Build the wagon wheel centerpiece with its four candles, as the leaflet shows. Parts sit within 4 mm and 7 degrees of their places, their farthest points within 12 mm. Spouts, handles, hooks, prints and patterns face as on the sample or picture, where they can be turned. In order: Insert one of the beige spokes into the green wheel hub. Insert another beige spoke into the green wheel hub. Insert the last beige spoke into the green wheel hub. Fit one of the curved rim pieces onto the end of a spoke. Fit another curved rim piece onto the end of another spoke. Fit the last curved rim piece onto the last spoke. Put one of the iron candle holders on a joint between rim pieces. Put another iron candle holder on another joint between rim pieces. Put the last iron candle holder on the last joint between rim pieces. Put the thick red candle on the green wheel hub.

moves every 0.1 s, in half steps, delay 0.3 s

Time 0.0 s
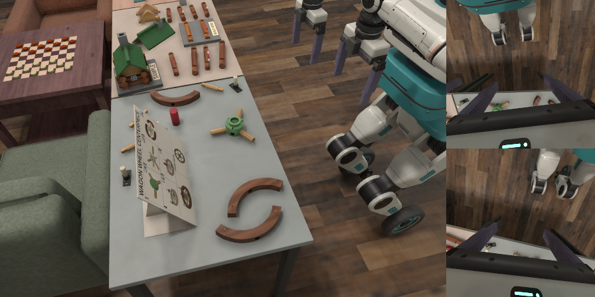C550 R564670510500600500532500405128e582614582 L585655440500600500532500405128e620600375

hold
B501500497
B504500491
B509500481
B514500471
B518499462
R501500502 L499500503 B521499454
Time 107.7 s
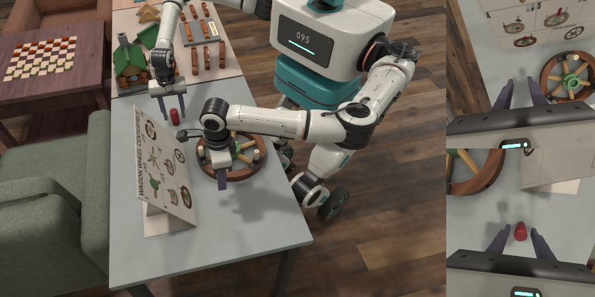C550 R441717478500600500401500486057e456621546 L487692385499600499480500598039e562625374

hold
R500500500500500500460
R500500500500500500469
hold
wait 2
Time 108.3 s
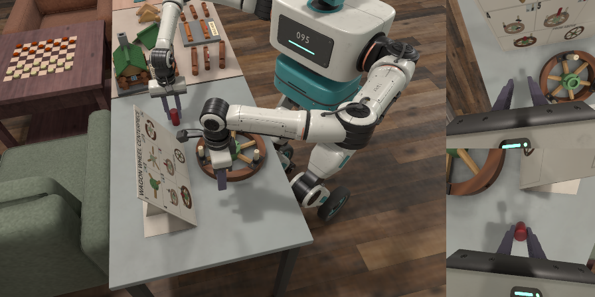C550 R440717478500600500401500486030e456621546 L488692385499600499480500598039e562625374

hold
R508474493
R522450485
R548448464
R571460447e497470457
R584472439e497470442
R587482436e498478432
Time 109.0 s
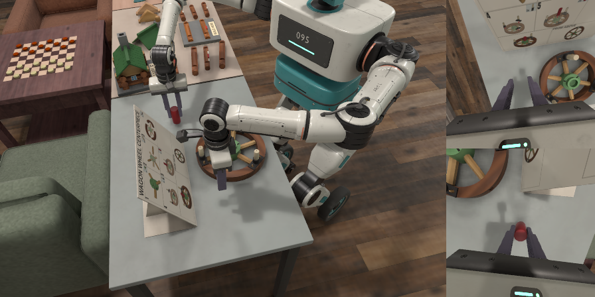C550 R443711477500600500401500486030e457619546 L487692385499600499480500598039e562625374

R589488435e500482427
R589490435e504484424
R589488435e509486420
R589488435e514486416
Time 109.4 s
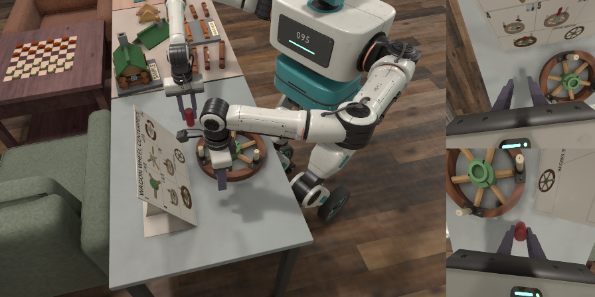C550 R460704464499600501401500486030e456613534 L488692385499600499480500598039e562625374

R585490436e520490414
R578492440e523492420
R565498453e522498435
R548504466499500498500e517502453
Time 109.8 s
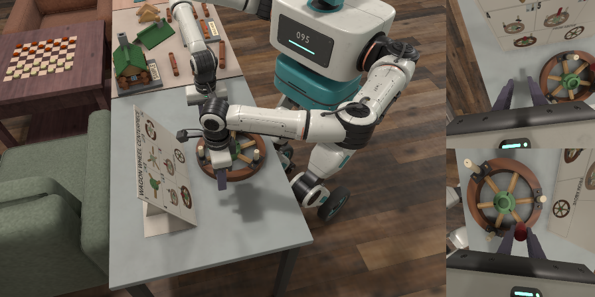C550 R477702451500600501401500486030e458609516 L487692385499600499480500598039e562625374

R526506482
R506502494
hold
hold
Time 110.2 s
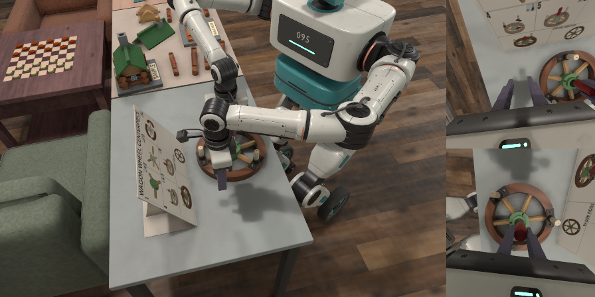C550 R494702438500600501401500486030e462609501 L488692385499600499480500598039e562625374

R498508501
R496518501
R496522501
R500520500498500501500
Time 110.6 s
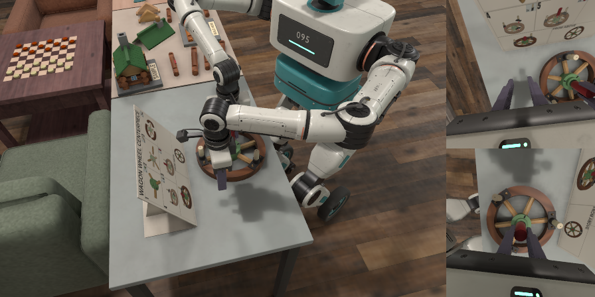C550 R495702437501600501401501486030e462609500 L487692385499600499480500598039e562625374

R500512500
hold
hold
R500500500500500500523
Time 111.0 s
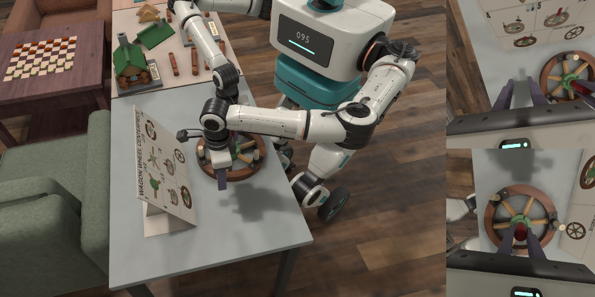C550 R494706438500600500401500486030e462611500 L488692385499600499480500598039e562625374

hold
hold
hold
hold
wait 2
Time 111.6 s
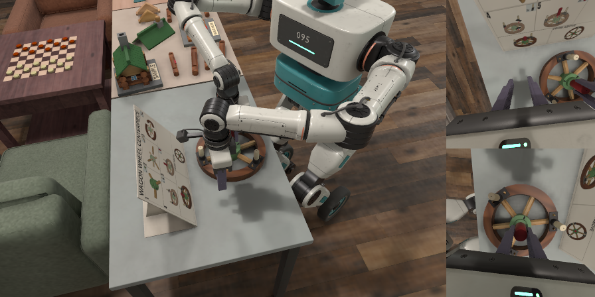C550 R494707438500600500401500486042e462611500 L488692385499600499480500598039e562625374

hold
R500472500
R499442503
R496416508
R491404518
R483404534
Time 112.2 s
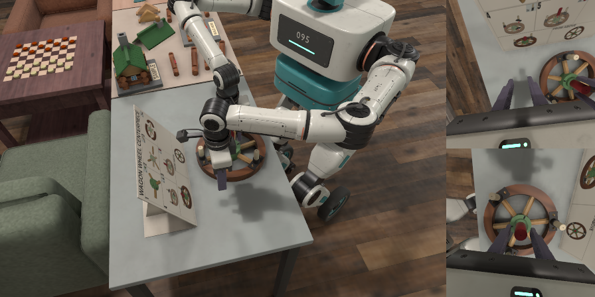C550 R494704438500600500401500486053e462610500 L487692385499600499480500598039e562625374

R475416554e498462570
R466440573e494474588
R459464586
R455488593
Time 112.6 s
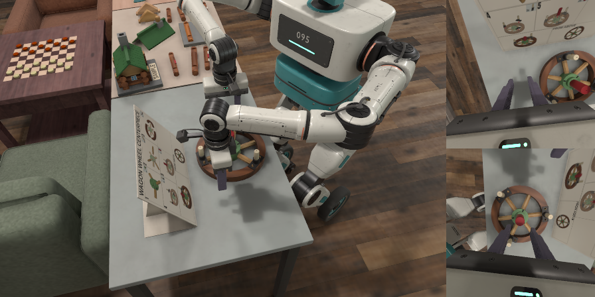C550 R492684442500600499401500486053e462601509 L488692385499600500480500598039e562625374

R455506593
R461522583
R467536571
R479546546
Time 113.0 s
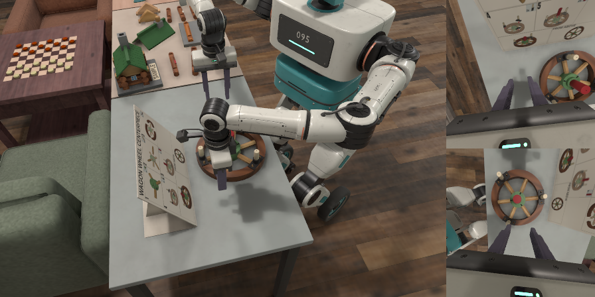C550 R485675457500600499401500486053e460600532 L488692385499600500480500598039e562625374

R490548522e499516517
R496530508
hold
hold
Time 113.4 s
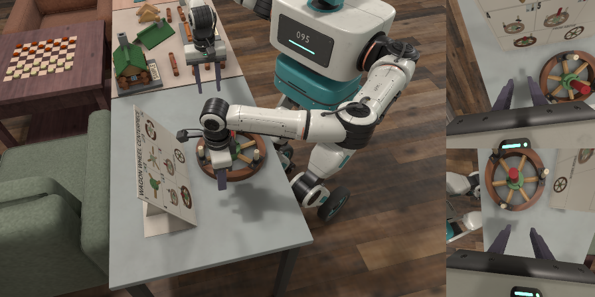C550 R477682475500600499401500486053e460608548 L488692385499600499480500598039e562625374

hold
hold
hold
hold
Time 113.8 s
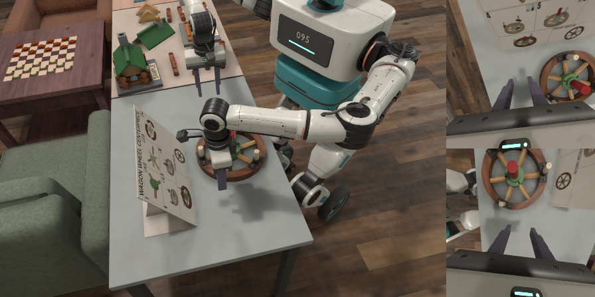C550 R477686476500600500401500486053e460608549 L488692385499600499480500598039e562625374

hold
hold
hold
hold
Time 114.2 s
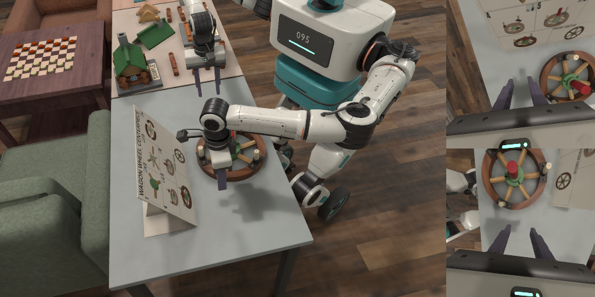C550 R477686476500600500401500486053e460608549 L487692385499600499480500598039e562625374

hold
hold
hold
hold
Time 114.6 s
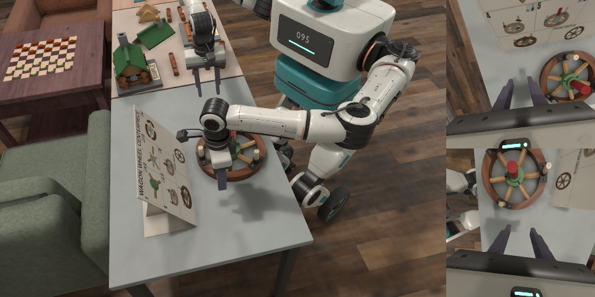C550 R477686476500600500401500486053e460608549 L487692385499600499480500598039e562625374

done
